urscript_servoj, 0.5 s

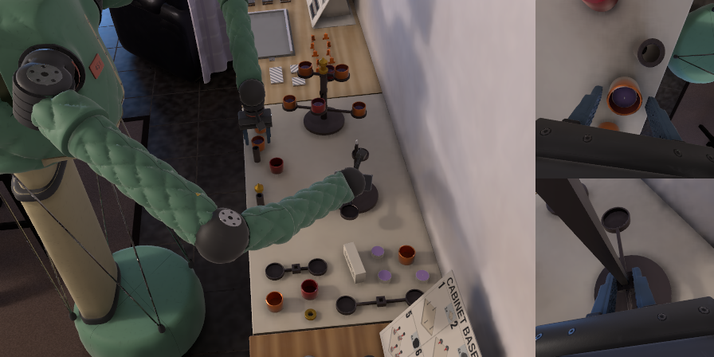R joints 70 42 -99 86 -64 28 -55, 873 -116 80, 21 70 -68, 96 -29 0, 24. L joints 75 44 -116 119 -120 65 -6, 577 159 34, 0 0 -100, -100 0 0, 65. Torso joints 848. Base. Camera 634 -1354 1397, -2 70 -72, 100 -6 -8
servoj([1.2197, 0.7305, -1.7287, 1.4942, -1.1194, 0.4833, -0.9650]) # right
rq_move(200) # right
servoj([1.3173, 0.7764, -2.0162, 2.0717, -2.0978, 1.1353, -0.1084]) # left
rq_move(105) # left
set_torso([0.848])
set_base([0.000, 0.000, 0.0000])

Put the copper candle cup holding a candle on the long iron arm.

servoj([1.2100, 0.7250, -1.7249, 1.4822, -1.1171, 0.4866, -0.9752]) # right
rq_move(161) # right
servoj([1.3053, 0.7745, -2.0161, 2.0607, -2.1047, 1.1249, -0.1110]) # left
rq_move(170) # left
set_base([0.000, 0.000, 0.0003])
